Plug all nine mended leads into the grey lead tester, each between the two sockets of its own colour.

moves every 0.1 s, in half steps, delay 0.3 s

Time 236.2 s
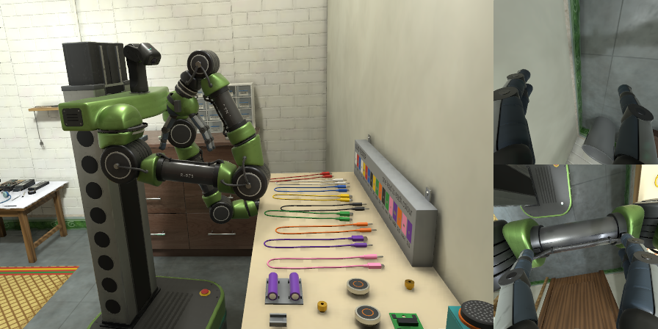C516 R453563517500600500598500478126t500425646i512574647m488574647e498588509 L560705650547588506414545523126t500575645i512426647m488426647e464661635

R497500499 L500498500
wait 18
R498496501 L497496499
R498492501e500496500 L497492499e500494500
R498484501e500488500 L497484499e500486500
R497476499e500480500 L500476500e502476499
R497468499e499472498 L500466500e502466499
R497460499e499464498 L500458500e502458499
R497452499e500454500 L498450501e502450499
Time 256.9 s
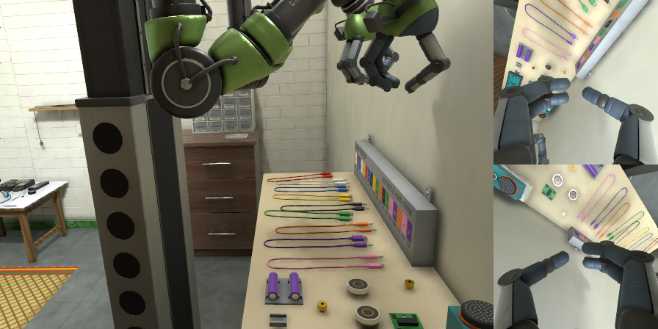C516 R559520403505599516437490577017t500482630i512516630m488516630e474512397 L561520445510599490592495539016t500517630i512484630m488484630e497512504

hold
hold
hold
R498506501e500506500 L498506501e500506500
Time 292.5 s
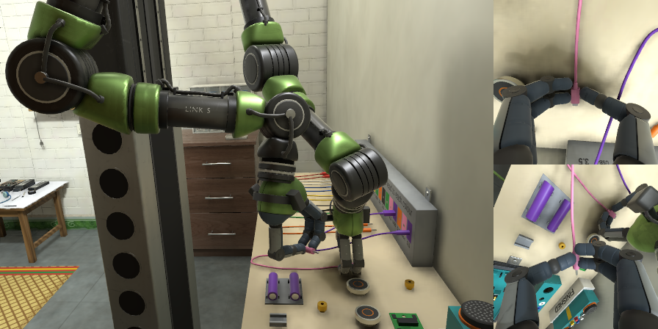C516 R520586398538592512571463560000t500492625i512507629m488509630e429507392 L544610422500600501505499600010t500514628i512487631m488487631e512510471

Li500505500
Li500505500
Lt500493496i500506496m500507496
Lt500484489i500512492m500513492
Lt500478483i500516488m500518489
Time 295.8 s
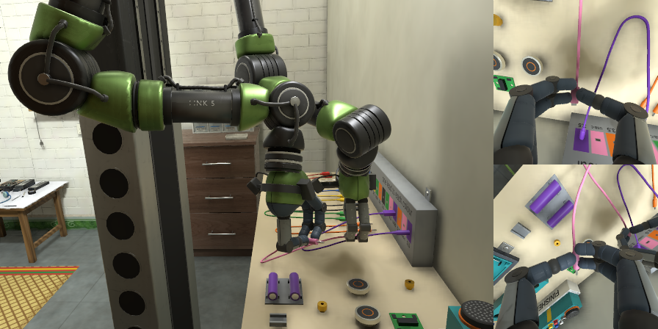C516 R521582399530594517554468578000t500492625i512507629m488509630e430507391 L549593425500599488509512599002t500509625i512492631m488488631e506515486

R549492533476422510500 L552530543510504506500
R544492531477432508500 L538536534515498508500
R537492528480442506500 L528528524517494507500
R531494524484452504500 L518522517517490507500
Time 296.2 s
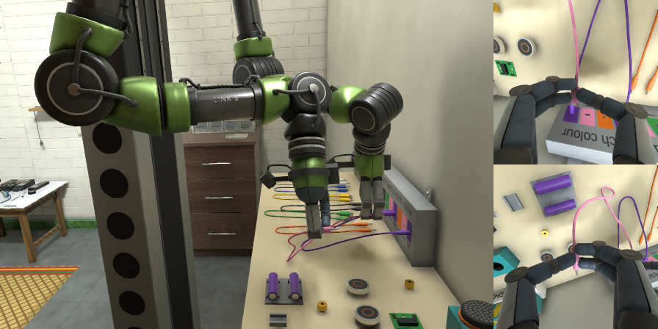C516 R528580404516597517517481597000t500492625i512507629m488509630e438511388 L559588433498599484515516598002t500509625i512492631m488488631e505517492

R524494519488464502500 L513514511514490504500
R515496515491474500500 L508510507511492503500
L509508504
R503498505497492499500 L510508502
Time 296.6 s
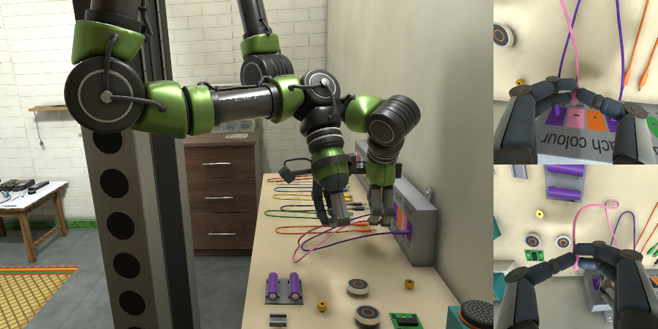C516 R534579407508599510486491599000t500492625i512507629m488509630e447514387 L563593437494600493511508599002t500509625i512492631m488488631e510515488

L509506500
L507504501
L504502500
hold
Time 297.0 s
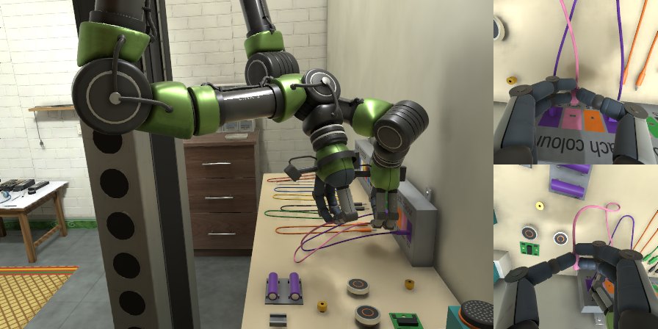C516 R535579409507599508478494597000t500492625i512507629m488509630e449514386 L565594437493600496509504600002t500509625i512492631m488488631e513514485

hold
L501500502
hold
hold
hold
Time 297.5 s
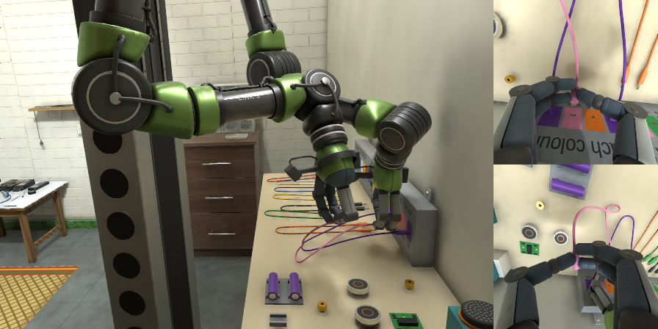C516 R535579409507599508477494597000t500492625i512507629m488509630e449514386 L566595437493600496509504600002t500509625i512492631m488488631e514514484

L504498500
L513498500499500498500
L520498499498500496500
L522498499
L521498500
L519500501499500498500
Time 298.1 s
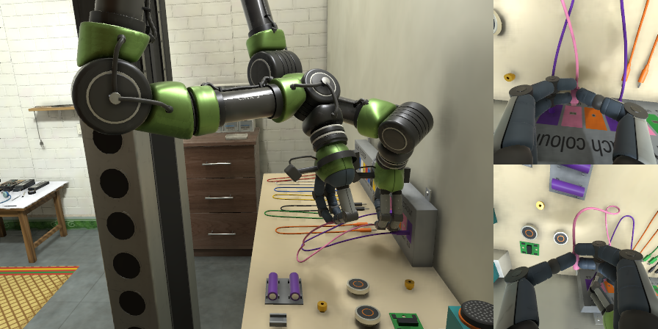C516 R535579409507599508477494597000t500492625i512507629m488509630e449514386 L568595437494600496509505600002t500509625i512492631m488488631e515513483

L513500500
L509500500
hold
hold
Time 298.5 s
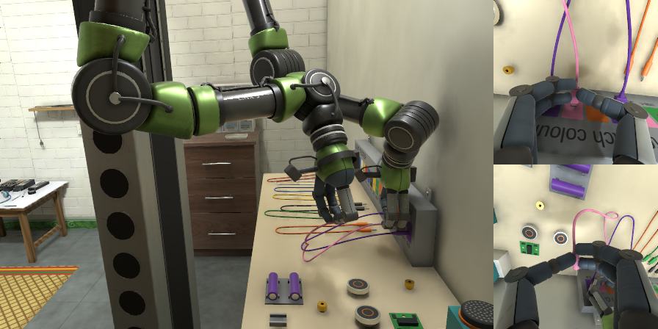C516 R535579409507599508477494597000t500492625i512507629m488509630e449514386 L571595437494600495509505599002t500509625i512493631m488488631e516513483

hold
L500500500
L497500499
hold
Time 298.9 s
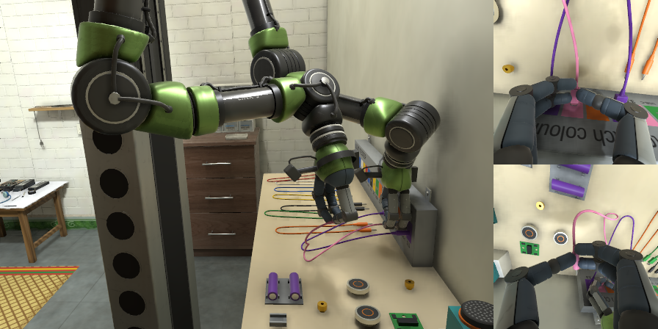C516 R535579409507599508477494597000t500492625i512507629m488509630e449514386 L571595437495600495509505599002t500509625i512493631m488488631e517513482

L500500500
L502500499
L506500499
L512500498499500498500
L519500497500500496500
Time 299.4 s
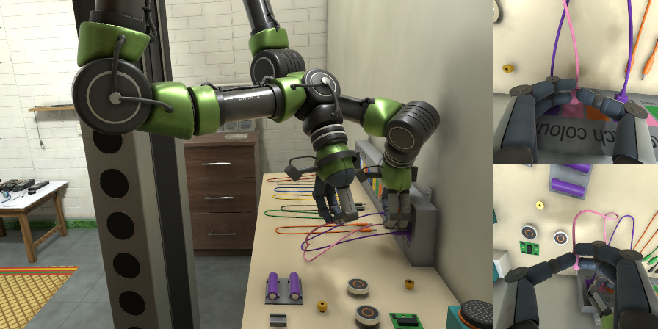C516 R535579409507599508477494597000t500492625i512507629m488509630e449514386 L571595437495600495509505599002t500509625i512493631m488488631e516513483

L523500497
L528498497
L531498495
L533498494
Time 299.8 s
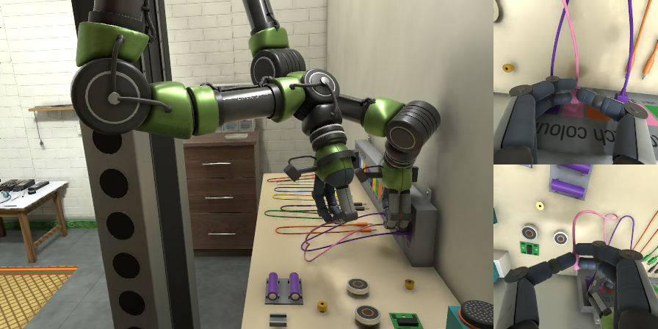C516 R535579409507599508477494597000t500492625i512507629m488509630e449514386 L572595437495600495509506599002t500509625i512492631m488488631e517513482

L529498496499500498500
hold
L526500498t500483488i500518486m500519487
hold
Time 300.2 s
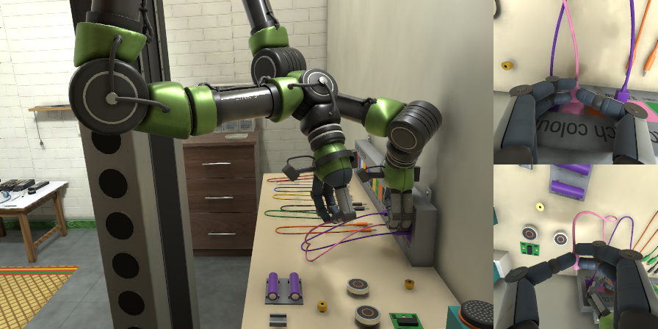C516 R535578409508599508477494597000t500492625i512507629m488509630e449514386 L573595437496600495509505599001t500509625i512492632m488488631e518512481

L521500498
L517500498
hold
R505502502
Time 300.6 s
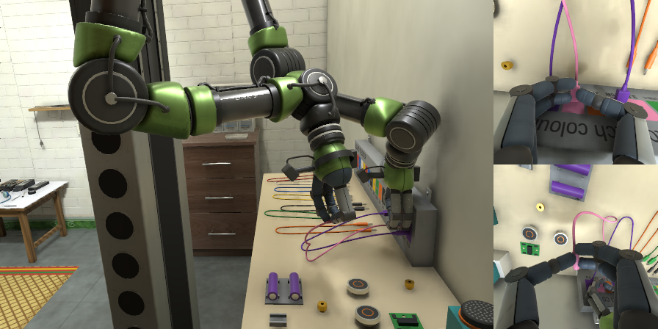C516 R534578409508599508477494597000t500492625i512507629m488509630e449514386 L573595437497600495511505599001t500509625i512492632m488488631e518512482

L517500498
hold
hold
Lt500485490i500516487m500518489
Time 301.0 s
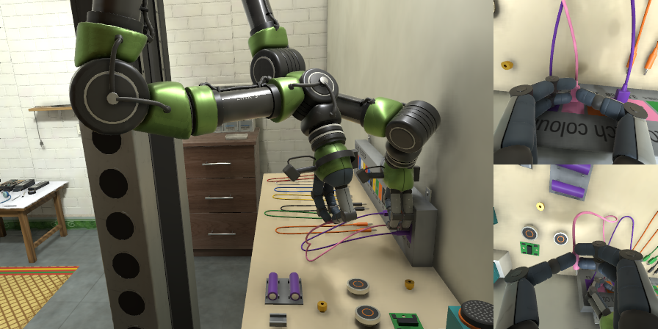C516 R535579409508599508477494597000t500492625i512507629m488509630e449514386 L573595437497600495510505599001t500509625i512492632m488488631e517513482

Lt500493497i500507493m500510494
Lt500504503i500497497m500500498
Lt500508504i500493498m500496499
Lt500509505i500492499
Lt500509505i500492501m500496500
Lt500503501
Li500497501m500497501
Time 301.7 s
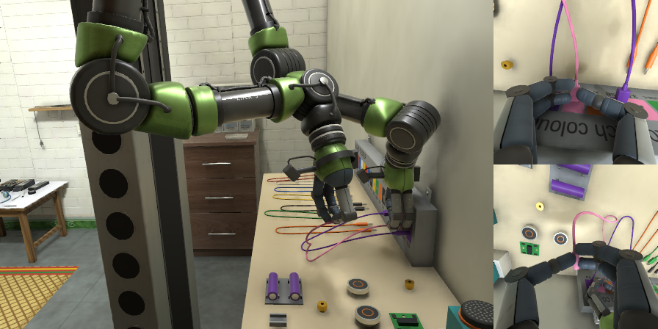C516 R535579409508599508477494597000t500492625i512507629m488509630e449514386 L573595437498600495511505599005t500511626i512489630m488487630e517513482

L507498496t500498499i500501500
L498496496i500502500m500497501
L492492497t500499500
L490486498m500497501
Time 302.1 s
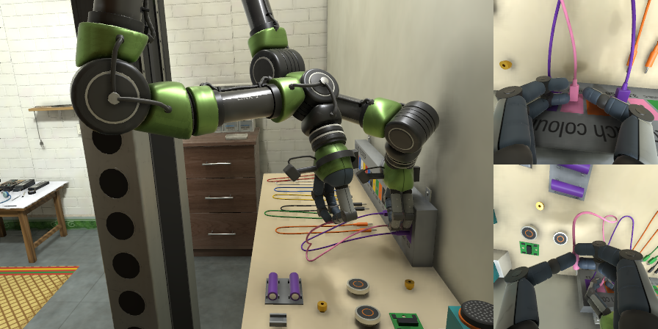C516 R535579409507599508477494597000t500492625i512507629m488509630e449514386 L574595437499600495512505599017t500518630i512482630m488485630e517513482

L489478501
L488470502
R498498505 L486464507498500501500
R503500510503500501500 L483464516496504500500m500501500
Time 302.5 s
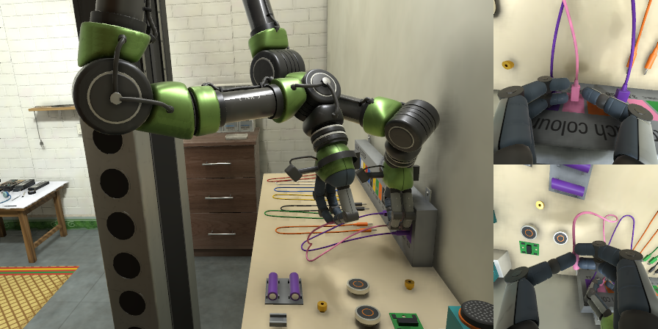C516 R536579409507599508477494597000t500492625i512507629m488509630e449514386 L573594436498600495510505599016t500517629i512484630m488483631e516513483

R510500519504500500500 L483460532492506497500m500502500
R517502527507502501500 L481454553487510498500
R525504539510504502500 L475452581485512497500
R533504550511504503500 L468454614482514496500
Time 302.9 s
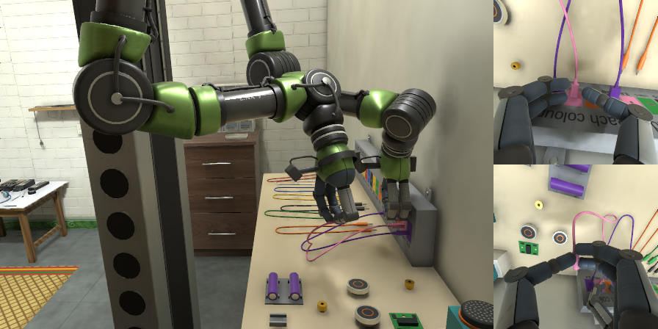C516 R536579410507599509477493597000t500492625i512507629m488509630e450515387 L571588438498600493511507599016t500517629i512484630m488483631e512515487

R544504563511506503500 L457462638482516496500
R553506574510508506500 L449468651482514496500
R565506588508512507500 L439474654486512494500
R572506602507514510500 L429478653489510492500
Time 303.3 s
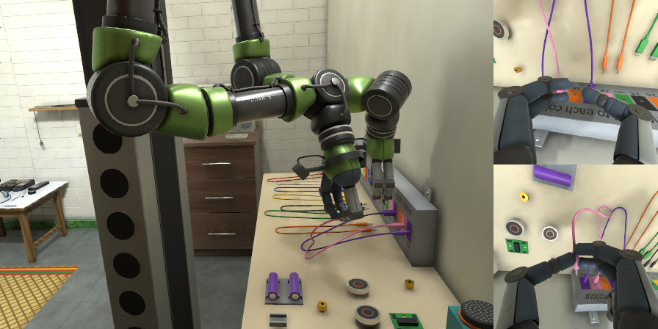C516 R540580415506599513479488597000t500492625i512507629m488509630e454516388 L567582450498599485517515597015t500517629i512484630m488484631e504517497

R578506617501516511500 L424480642495508491500
R576510632498518513500 L421482628502506490500
R570520637490520512500 L425486610507504492500
R558538635486520512500 L430490591511500494500
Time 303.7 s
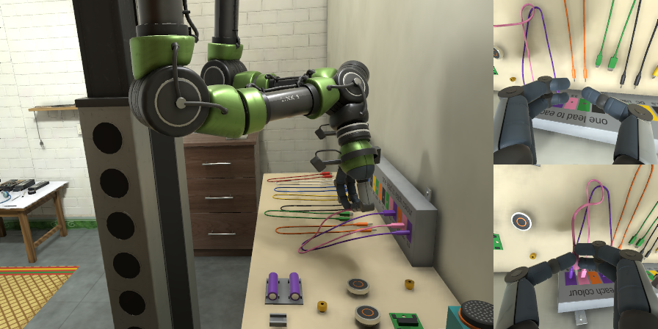C516 R550581429503598517486484598000t500492625i512507629m488509630e468518394 L558578474500597477524522594015t500517629i512484630m488484631e483517513

R543550620483518511500 L443494571514498497500
R531554597484516508500 L456496555515498499500
R519548571485512506500 L467498540513498500500
R514538547487510505500 L476500528511498499500
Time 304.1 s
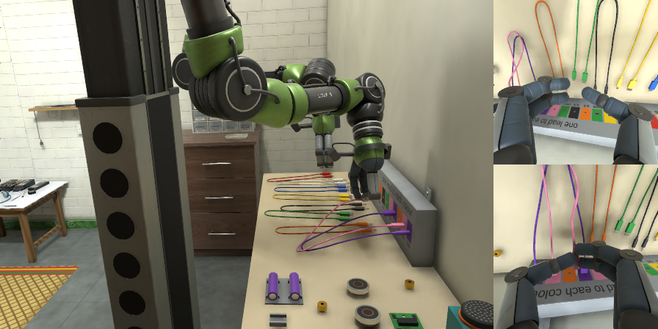C516 R561585450498599512497488599000t500492625i512507629m488509630e489516409 L547576491504598480527518595015t500517629i512484630m488484631e463511520

R509528529490508503500 L483500518509498500500
R507518517492506502500 L486500512
R506512508 L490500507504498500500
R511510503
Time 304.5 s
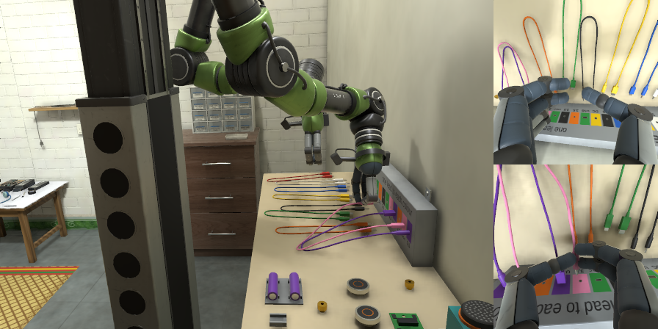C516 R564593462495600503504497600000t500492625i512507629m488509630e504509424 L542576498504599487526512596015t500517629i512484630m488484631e457508522

R511508499
R508506498
R505504497
R504502498
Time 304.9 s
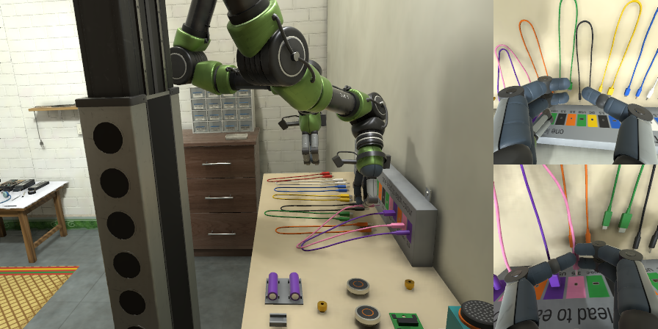C516 R566595464494600501506500600000t500492625i512507629m488509630e510505429 L540576499504599489525510596015t500517629i512484630m488484631e456507523

hold
hold
hold
hold
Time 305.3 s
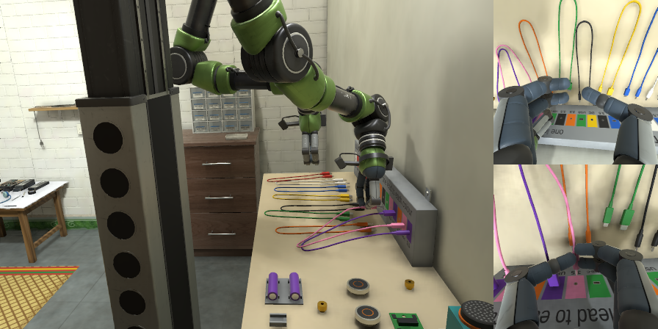C516 R567596463494600501506500600000t500492625i512507629m488509630e512503430 L540576499504599489525509596015t500517629i512484630m488484631e456507523

hold
L498498496
R496498497 L497498495
hold
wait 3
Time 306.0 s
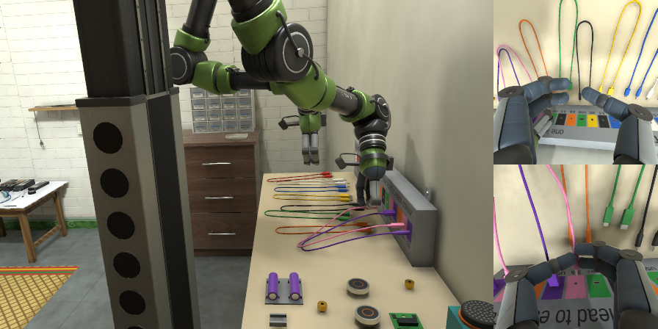C516 R567596463494600501506500600000t500492625i512507629m488509630e512503430 L540576499504599489525509596015t500517629i512484630m488484631e456507523

R504500495
R512498493499500503500
R519498492
R521498493
R520498494
R517498493
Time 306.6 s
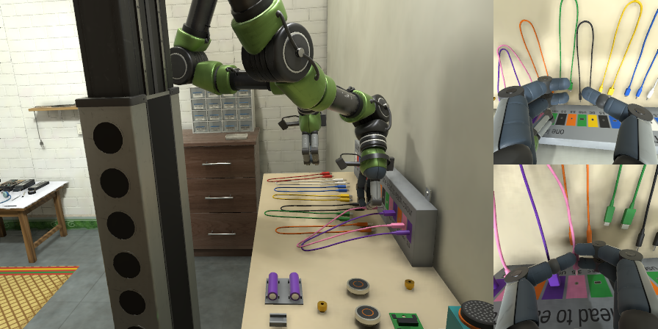C516 R568596463494600501506500600000t500492625i512507629m488509630e514502431 L540576499504599489525509596015t500517629i512484630m488484631e456507524

R516498496
R512498496
R508498498
hold
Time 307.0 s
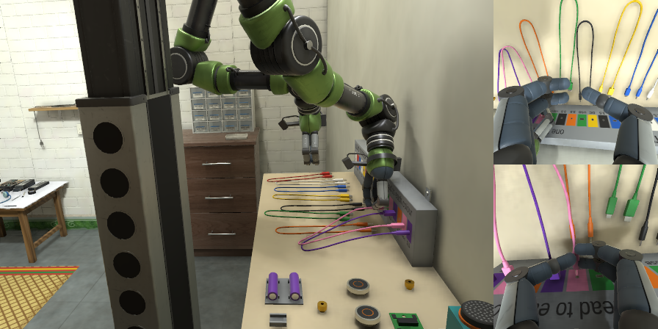C516 R571596462493600500506500600000t500492625i512507629m488509630e516500432 L541576499504599489525510596015t500517629i512484630m488484631e456507524

hold
hold
hold
R504498498
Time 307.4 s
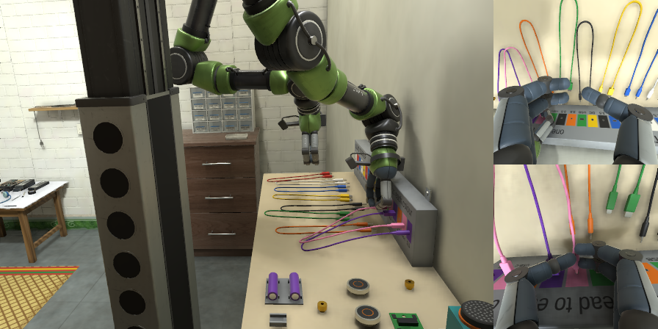C516 R573596462493600500506500600000t500492625i512507629m488509630e518498433 L540576499504599489525510596015t500517629i512484630m488484631e456507524

R508498498
R514498497
R520496494
R523496497500498500500
R528496497502496499500
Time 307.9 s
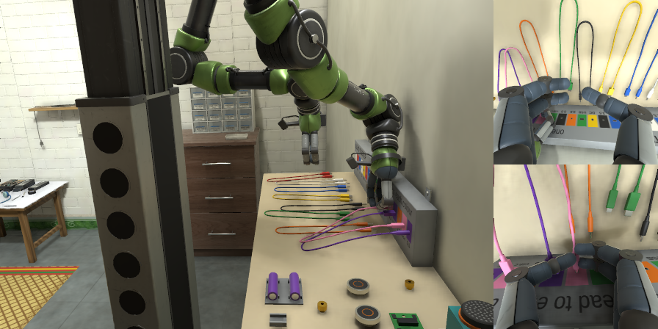C516 R573596462493600500506500600000t500492625i512507629m488509630e519498433 L540576499504599489525510596015t500517629i512484630m488484631e456507524

R530496498
R530496498
R529494496
R528494494
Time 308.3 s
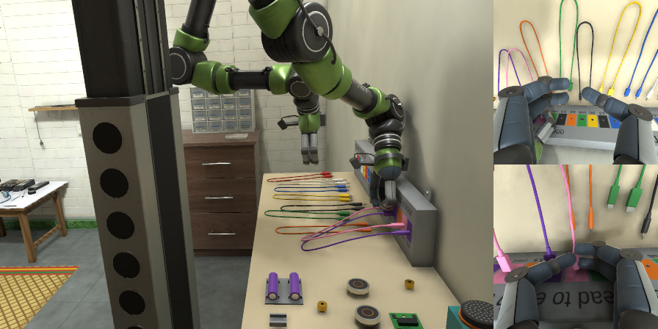C516 R575596462493600500504500600000t500492625i512507630m488509630e522495435 L540576499504599489525509596015t500517629i512484630m488484631e456507524

hold
R526496493
R521496493
R518496495
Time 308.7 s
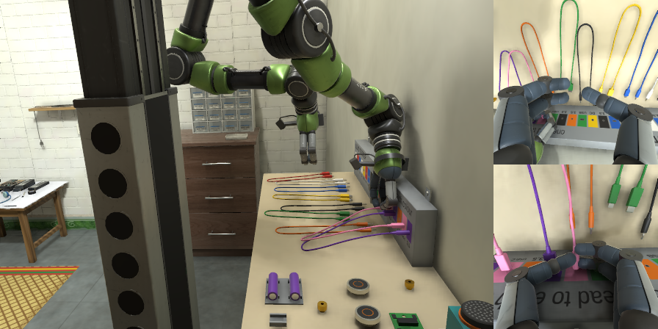C516 R575596462494600500503500600000t500492625i512507629m488509630e523493436 L539576499505599489525509596015t500517629i512484630m488484631e456507524

hold
hold
hold
hold
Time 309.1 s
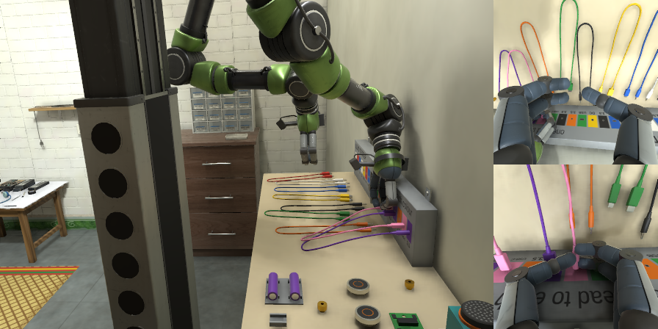C516 R575596462495600500503500600000t500492625i512507629m488509630e522495435 L539576499505599489525509596015t500517629i512484630m488484631e456508523

Rt500516488i500484490 Lt500498500i500502500m500503500
Rt500512493i500489493m500488492 Lt500495497i500503499m500504498
Rt500501500i500499498m500498497 Lt500498500i500502500m500502500
Rt500494504i500506501m500505500 Lt500494497i500504498m500505498
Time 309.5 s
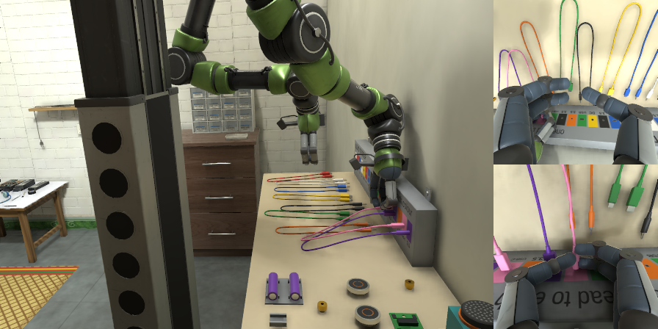C516 R575596462495600500503500600000t500492625i512507629m488509630e522495435 L540576499505599489525509596015t500517629i512484630m488484631e456508524

R518496495t500492504i500507501m500505500 Lt500501502i500500501m500500501
Rt500491506i500508502m500505501 Li500500501
Rt500492505m500504501 Lt500503502
R505494497i500503501
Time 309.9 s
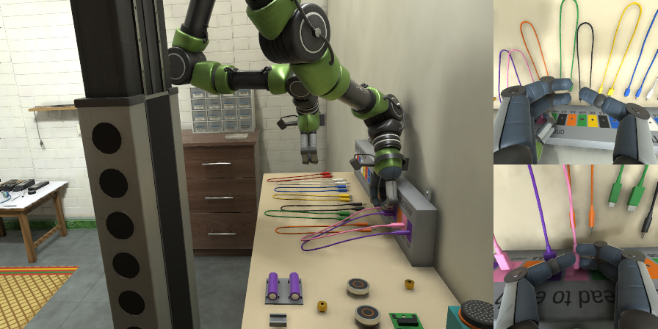C516 R576596462495600500503500600004t500490626i512509629m488512630e522495435 L540576499505599489525509596007t500512628i512487629m488488630e456508524

R495492498t500492504i500499500
R492486497t500492504m500504501
R489480497t500492504
R486472496m500502500
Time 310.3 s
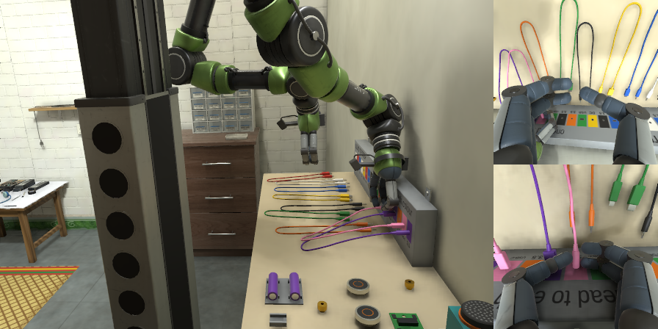C516 R576596462497600500502500600011t500487628i512516631m488514630e520497434 L540576499505599489525509596010t500514630i512487631m488487631e456507524

R484468495
R481468494501500502500t500499500m500499500 L498498496
R480472492502498499500t500504498m500498500 L499500494500502500500
R476474485505494497500t500505497 L504502491498504501500
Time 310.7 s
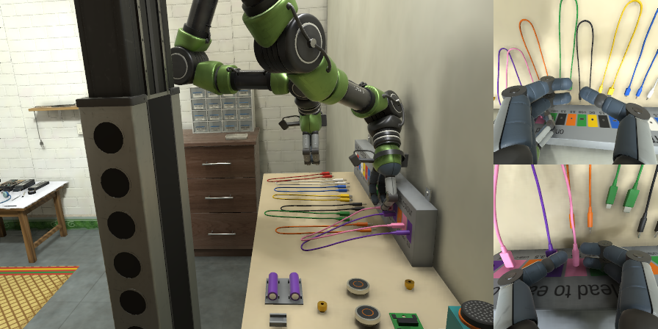C516 R575593462494600500504500600019t500479632i512514630m488517631e518499432 L541576499504599489525510596010t500514630i512487631m488487631e456507524

R470476473509492495500 L508504485
R456478446513490491500 L513504477497506499500
R440480421517488489500t500501499 L516506471497508499500
R420482395519486488500t500501500m500499500 L522508461496510500500
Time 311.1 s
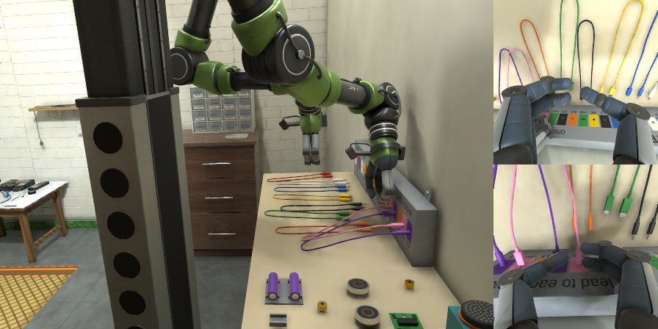C516 R572589461495600502502498600015t500483630i512514630m488516631e512504428 L541576498504599489526510596010t500514630i512487631m488487631e457508524

R406482382519486485500 L528512451496512500500
R393480378517486484500 L536516440499510503500
R386478384514486484500 L541518428504508503500
R386478400510488485500 L543518419506506503500
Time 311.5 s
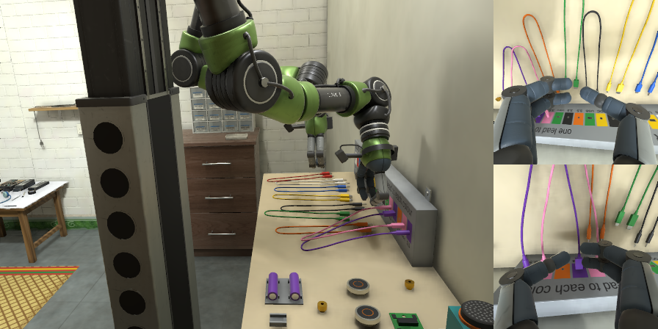C516 R563586449499599511495489599014t500484629i512514630m488515631e496514414 L544577494503599487530512595010t500514630i512487631m488487631e460509523

R393478417506490486500 L540518413511504503500
R407480436502492487500 L534516414511504503500
R422482451 L528514420513502502500
R441486466501496493500 L520510435510502502500
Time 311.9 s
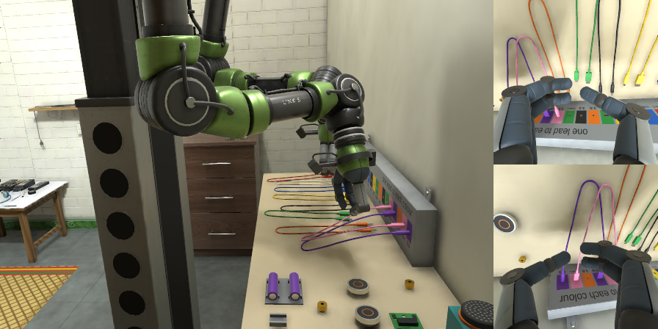C516 R547583431507598519487482598013t500484630i512514630m488514631e470518395 L551580483501599488534511594010t500514630i512487631m488487631e471514521

R457490478500498496500 L513508452
L507504471504500500500
R486498496499500498500
hold
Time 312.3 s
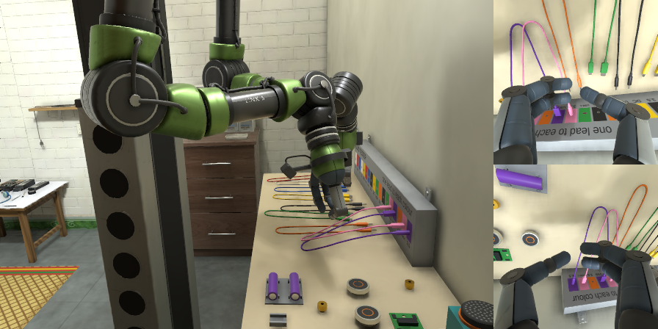C516 R534580423511597520483482597013t500484630i512514630m488514631e452515384 L556583470500600495535505594010t500514630i512487631m488487631e486517514

hold
hold
hold
hold
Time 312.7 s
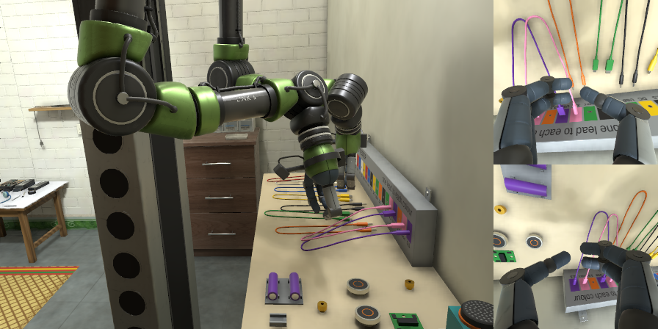C516 R533580423512597519483483597013t500484630i512514630m488514631e451514383 L556583468500600496535504594010t500514630i512487631m488487631e488518513

L498500501
L499500503
R499500503
hold
hold
L498500501
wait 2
B500503500
